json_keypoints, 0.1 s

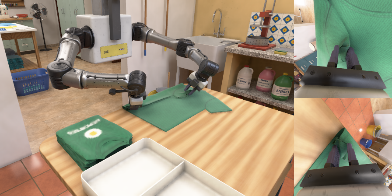R 511 -209 29, -46 26 -85, -73 43 53, 24. L 586 133 30, -52 -9 -85, 84 15 -53, 24. Base. Camera 1205 -800 482, -65 64 -42, 69 72 1
{"right": {"points": [566.1, -241.1, 130.8, 527.2, -218.8, 17.3, 494.8, -200.0, 40.7]}, "left": {"points": [648.8, 143.7, 131.4, 604.9, 136.0, 17.8, 567.8, 129.5, 41.2]}, "base": [0.0, 0.0, 0.000]}

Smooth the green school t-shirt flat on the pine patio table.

{"right": {"points": [571.4, -243.4, 130.8, 532.5, -221.2, 17.3, 500.1, -202.4, 40.6]}, "left": {"points": [655.0, 144.0, 132.1, 611.1, 136.3, 18.5, 574.0, 129.9, 41.9]}}
